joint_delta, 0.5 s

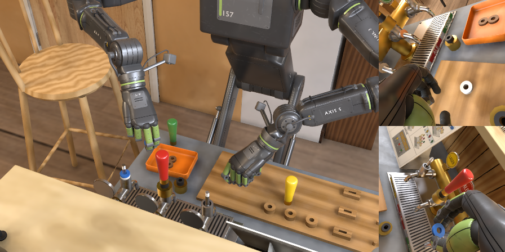R joints 87 38 -90 95 76 -53 19, 546 -79 203, 0 0 -100, 74 67 0, 18, tips 15 29 124, 24 62 125, 6 63 126, -10 41 60, -21 40 54. L joints 67 52 -97 110 49 -38 30, 440 135 43, -1 -1 -100, -72 69 0, 18, tips 17 -24 107, 17 -70 108, 6 -44 74, -10 -40 66, -22 -39 59. Torso joints 425. Base. Camera 1284 384 985, -69 -33 -65, -42 91 -2

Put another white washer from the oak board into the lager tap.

R501500500501501499500485t500505499i500499500m500496498r500500499l501500500 L590448415466732562207499t500499500i500500500m500500500r500500499l500500500 B500500500
